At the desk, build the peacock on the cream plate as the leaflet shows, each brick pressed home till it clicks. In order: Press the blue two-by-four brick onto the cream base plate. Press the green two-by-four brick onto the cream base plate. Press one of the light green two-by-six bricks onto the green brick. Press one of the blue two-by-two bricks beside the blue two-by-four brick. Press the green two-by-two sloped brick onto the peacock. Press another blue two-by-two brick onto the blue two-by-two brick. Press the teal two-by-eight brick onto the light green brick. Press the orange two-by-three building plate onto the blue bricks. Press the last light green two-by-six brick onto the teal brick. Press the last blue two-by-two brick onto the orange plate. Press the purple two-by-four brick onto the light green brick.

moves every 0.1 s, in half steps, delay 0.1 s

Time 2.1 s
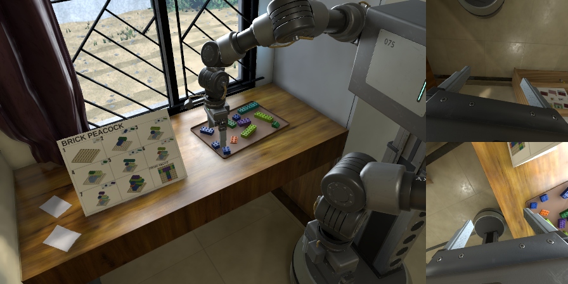C538 R492665462500600500466500594110e545562449 L552672340500600500534500406110e600580311

L502496505 B525501520
B515501512
R504498506
hold
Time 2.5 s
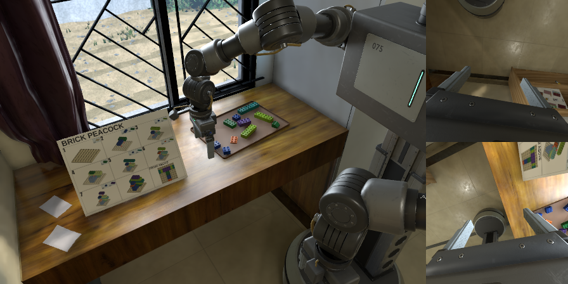C538 R483665451500600500461500592110e535562439 L549672332500600500539500408110e599580304

L505496504
hold
hold
hold
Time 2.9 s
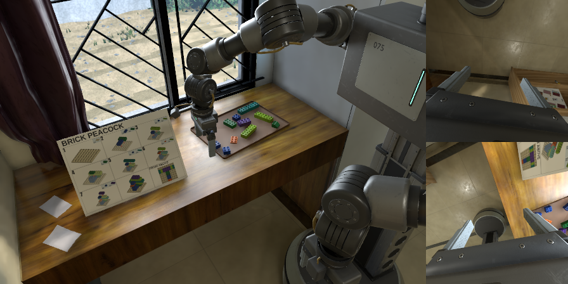C538 R484664452500600500461500592110e535561438 L550671332500600500539500408110e599580304

hold
hold
hold
R510506513501508498500 L511484520500508500500e498472506 B500500500
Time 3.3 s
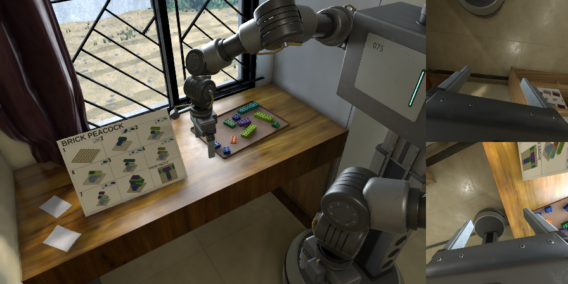C538 R484665451500600500461500592110e535561438 L550671332500600500539500408110e599580304

R519516523502516496500 L521468539500518500500e496458509
R532526537500524496500 L528454553500526500500e499456508
R545532549500532494500 L533448561500530500500e496450514
R553532555503536493500 L535446567500532500500e494438519
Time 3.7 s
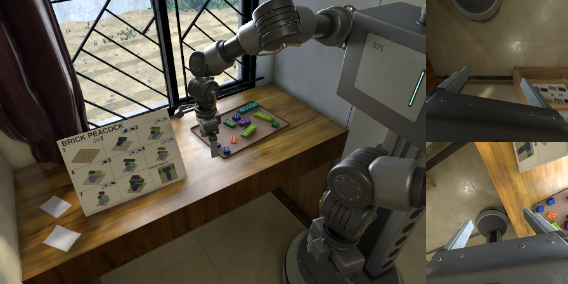C538 R488669457503600500473501596110e535562439 L554665340500600500527500404110e599574305

R556532554505536493500 L535446567500532500500e493440521
R556530552505534493500 L533452557501528498500
R560528549506534492500 L526460546501530498500
R562524548508534492500 L514476528501556498500
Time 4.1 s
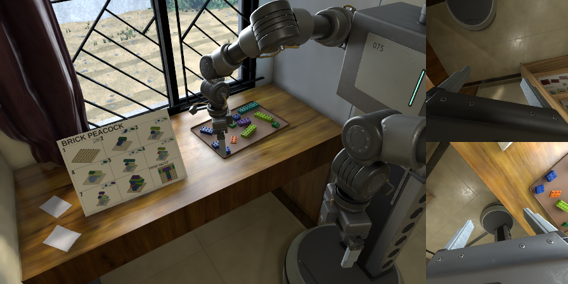C538 R500675468508600502498499600110e533564439 L561654353500600500505500400110e597563309

R567522547508534492500 L506492511501588498500
R570518546508534492500e493508506 L501500503501606498500e499492502
R568516546509534493500e493506506 L500500500500608500500
R572514545510532491500e495508502 L500500500500608500500
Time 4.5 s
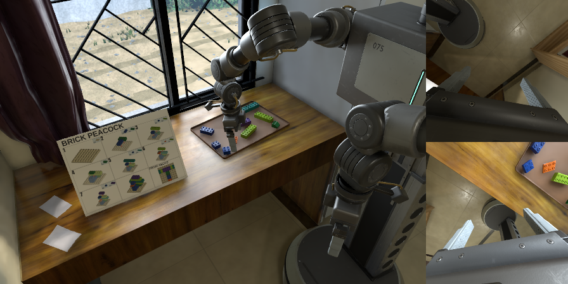C538 R514679477514599504522493597110e532567440 L562652355500600500446500416110e597560310

R575510544510532491500e496512500 L500500500500608500500
R578506541510532491500e493510501 L500500500500610500500
R579504539512532492500e495514502 L500500500500610500500
R580502538512530492500e496514500 L500500500500608500500
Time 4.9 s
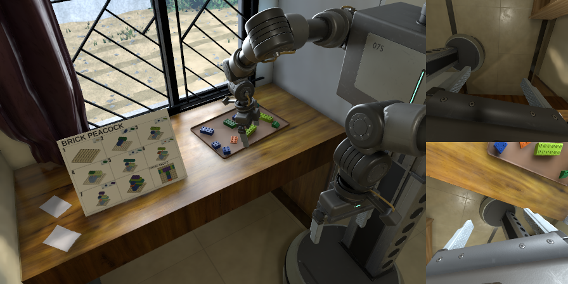C538 R529681486521598507543484589110e531569441 L562652355500600500403500477110e597558311

R580498538515528491500e497514501 L500500500500608500500
R583492535515528491500 L500498500500610500500
R580490531512528492500 L500500500500608500500
R568490524511522494500 L500500500502608501500
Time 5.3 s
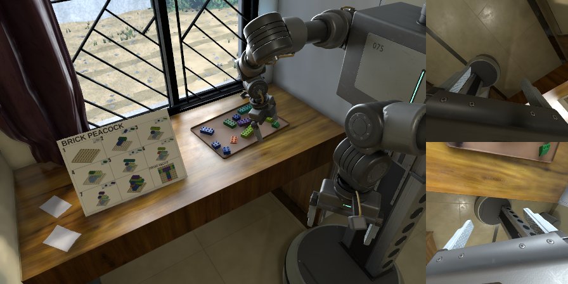C538 R546681493528595511559473576110e530571441 L562652355501600500415501552110e597558311

R549492518509516493500 L500500500502602501500e502494501
R527494509 L500500500500566500500
L500500500500526500500
R500500500500500500500
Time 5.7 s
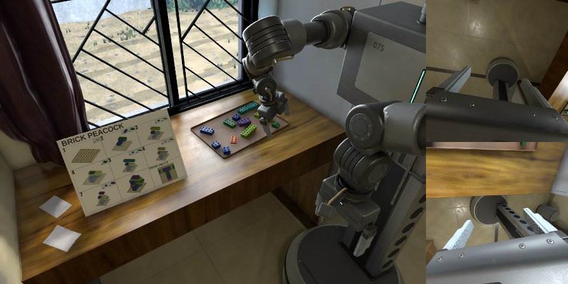C538 R554679497532594513565468568110e529573441 L562652355500600500457500590110e597557312

hold
hold
B502500497
B509500490
B518500478
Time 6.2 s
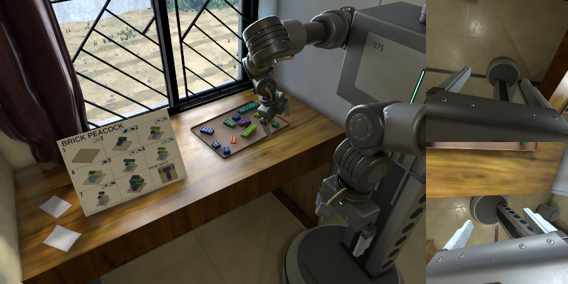C538 R554679497532594513566468568110e529573441 L562652355500600500458500591110e596557311

R496502500 B528499465
L489502500 B538498452
B547497443
R494502505 B554497436
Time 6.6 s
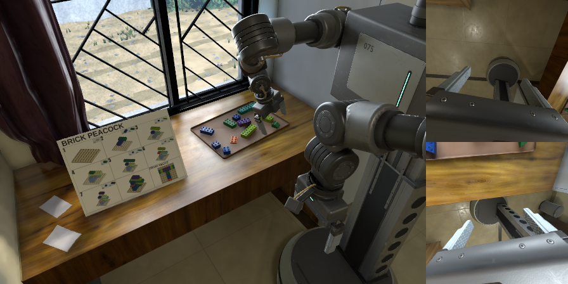C538 R549679500533594510571468562110e519573447 L545652358500600501466499594110e574557312

R499502504500502500500 L499500504 B560496429
R500502502 B564495424
B567495420
B570494419
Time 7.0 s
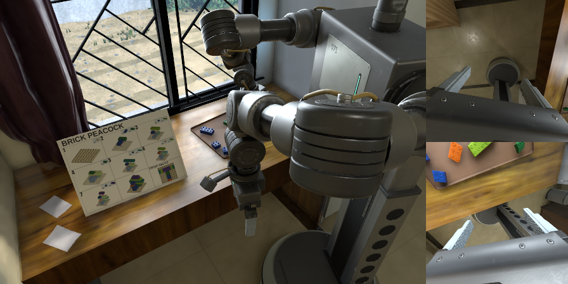C538 R538679510535594503583468546110e497574464 L505652372500600500485500599110e525557321

B569494419
B569494420
B566495426
B561496431
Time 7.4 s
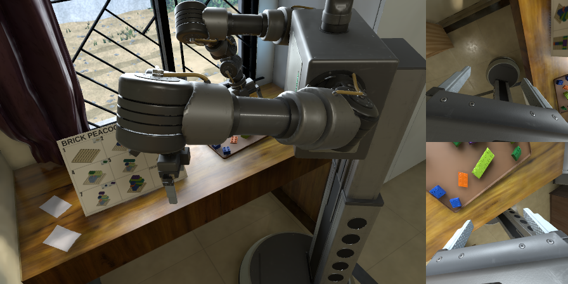C538 R528679525535594495591468525110e478574490 L462652399501600500509500600110e470557344

B554496438
L506498499500502502500 B548497444
B540497454
B532498465
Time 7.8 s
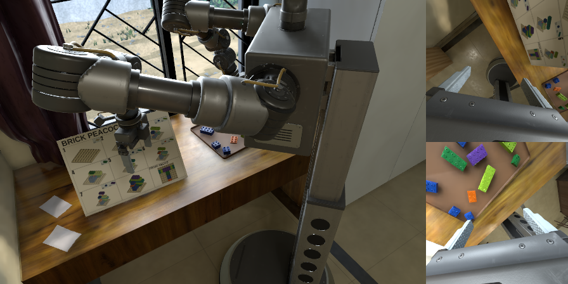C538 R522679539533594488594468508110e466574513 L434652427501600500528500596110e431557372

R502498499 L503498497 B521499477
B511499489
R502496495500498500500 L505496491501498502500 B503499494
R504498494 B500499491
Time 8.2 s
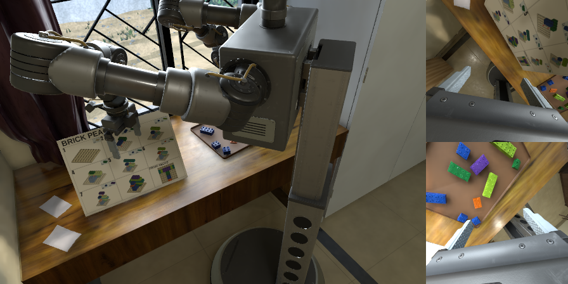C538 R519680545532594486595467500110e462573523 L423653440501600500536500593110e417557385

B499499483
B500499473
B500499466
B500499459
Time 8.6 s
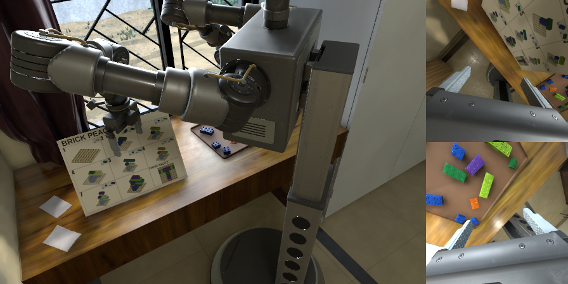C538 R524679545532594485595468497110e465574526 L424652444500600500539500592110e415557390

R503500501 L501500502 B500499453
B500499446
B499499440
R501500502500502500500 B499499433
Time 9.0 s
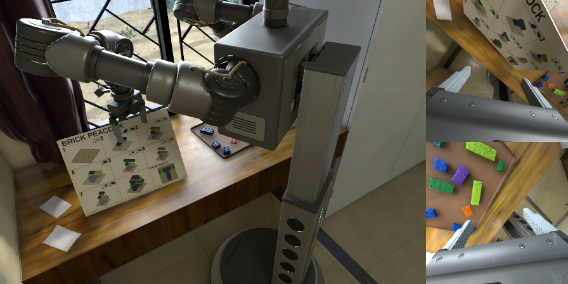C538 R537679547529594481593468485110e476574537 L424652461500600500550500586110e408557408

B500499429
B500499425
L501500501 B500499422
B499499419
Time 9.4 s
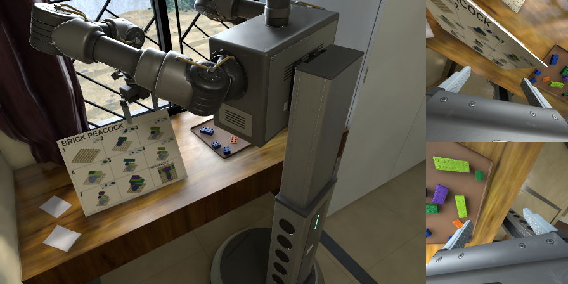C538 R557679548525594475588467465110e496574550 L429652486500600500567500574110e402557437

B499499415
L503498500 B499499413
R503500500 L503498500500502500500 B500499412
B499499414
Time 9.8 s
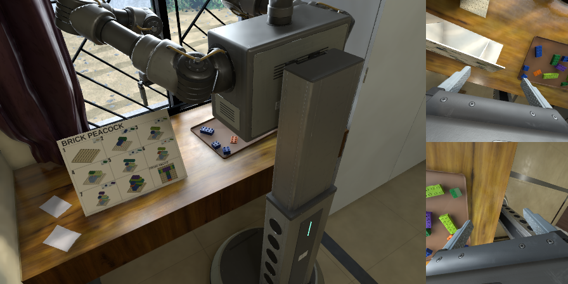C538 R581679542518594470577467445110e522574559 L442652513500600500583500556110e404557473

L500500500 B499499414
B499499415
B499499418
B499499422
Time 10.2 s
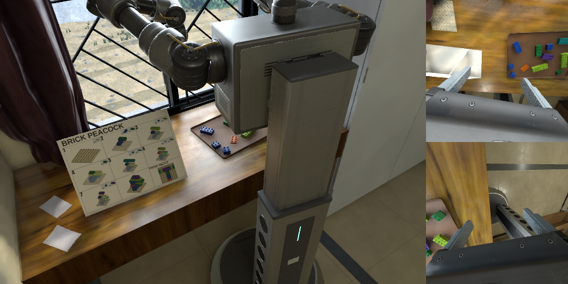C538 R603679531510594466561467428110e550574562 L461652537500600500595500532110e415557508

B499498425
B499498430
B499498436
B499498441
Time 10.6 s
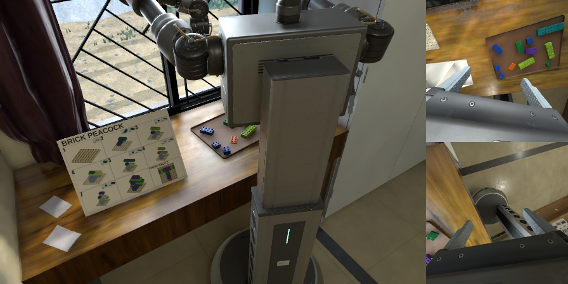C538 R620679517502594465544468416110e575574558 L483652554500600500599500511110e431557535

R498498500 L498500498 B499498447
B499498453
R498500500 B500498461
L498500498500498500500 B500498469
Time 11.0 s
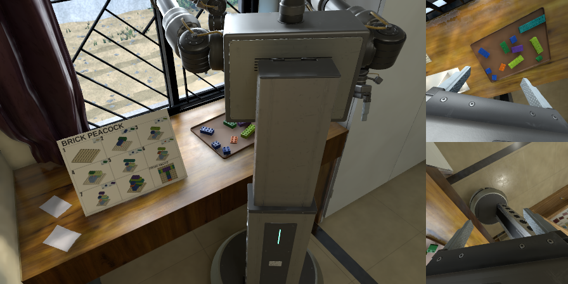C538 R629679504496594465530468410110e592573552 L500652563500600500600500495110e446557552

B500498477
B499498485
R498498500500498500500 L496498499 B499498493
hold
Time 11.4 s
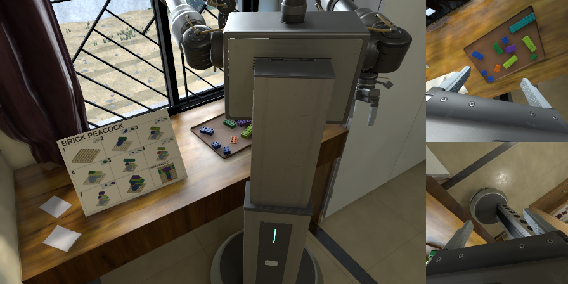C538 R633679498494594465523467408110e599574549 L509652566500600500599500489110e454557559

hold
hold
hold
B500500500 E505502
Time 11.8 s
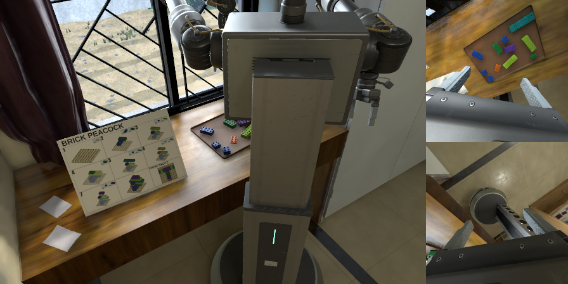C538 R633679497494594465524468408110e599573548 L508652565500600500599500488110e454557559

E525508
E557517
E592527
E620536
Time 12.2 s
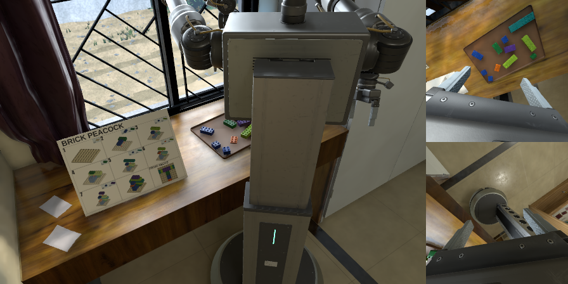C538 R633679497494594465524468408110e599573548 L509652565500600500599500488110e454557559

E633540
E629539
E609533
E575522
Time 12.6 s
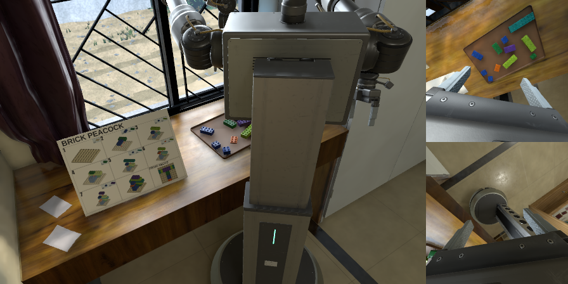C538 R633679497494594465524467408110e599573548 L509652565500600500599500488110e454557559

hold
hold
hold
hold
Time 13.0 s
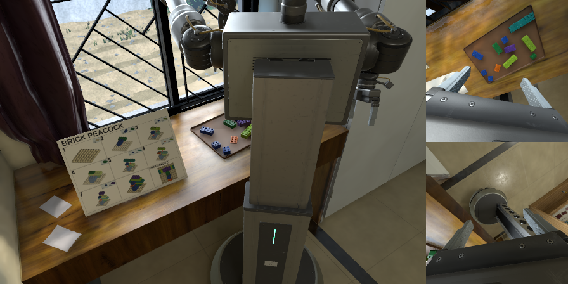C538 R633679497494594465524468408110e599573548 L508652565500600500599500488110e454557559

hold
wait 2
L500502500
L499512502500502497500
L497530503498508496500e486534507
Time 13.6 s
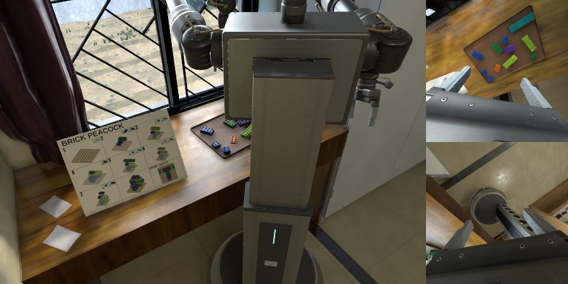C538 R633679497494594465524468408110e599573548 L509652565500600500599500488110e454557559

L492550504498512493500e477558509
L486570504499514492500e467578508
L478586505502516491500e458592504
L469600500501518493500e450604497
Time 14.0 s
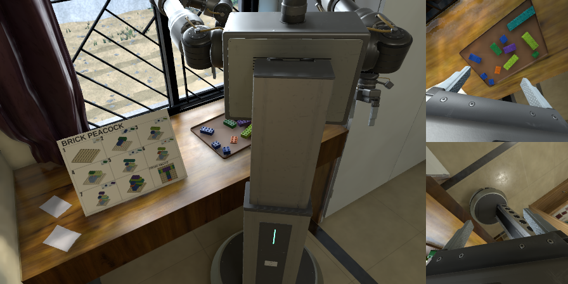C538 R633679497494594465524468408110e599573548 L507664566505600499598495480110e449567561

L457608492501520496500e445610488
Re500500500 L445612485504520498500e446608478
L436610477504518501500e446602468
L432600472503516505500e447588463
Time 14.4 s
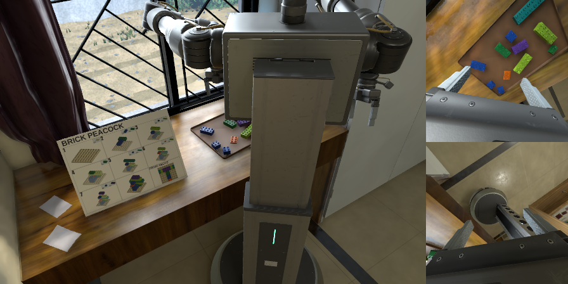C538 R633679497494594465524468408110e599574548 L497686564507600499594493466110e439589558

L431590467502514507500e455580460
L438572468502512510500e464562465
L451550474502510507500e471540470
L467532483500506506500e484526481
